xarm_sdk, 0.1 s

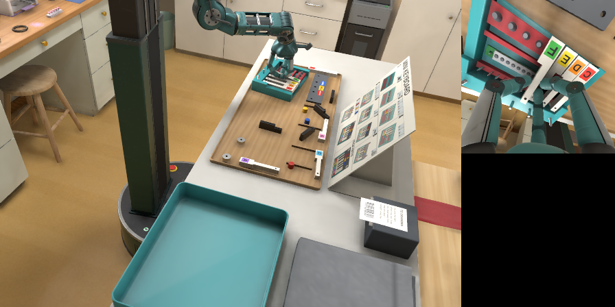R 366 211 838, 1 4 -100, -27 -96 -4, 15, tips 0 -22 152, 11 6 149, -11 6 149. Base. Camera 353 -1153 1575, -8 75 -65, 98 17 7
arm.set_servo_cartesian([365.7, 211.1, 838.4, -177.5, 0.2, -15.8])
arm.set_gripper_position(86)
arm.move_thumb(0.0, -22.3, 152.1)
arm.move_index(10.8, 6.3, 148.7)
arm.move_middle(-10.9, 6.3, 148.7)
base.move(0.0, 0.0, 0.0)

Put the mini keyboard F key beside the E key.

arm.set_servo_cartesian([365.7, 211.2, 838.4, -177.5, 0.2, -15.8])
arm.set_gripper_position(121)
arm.move_thumb(0.0, -22.3, 152.0)
arm.move_index(15.6, 8.7, 150.6)
arm.move_middle(-15.7, 8.7, 150.7)
base.move(0.1, 0.0, 0.0)
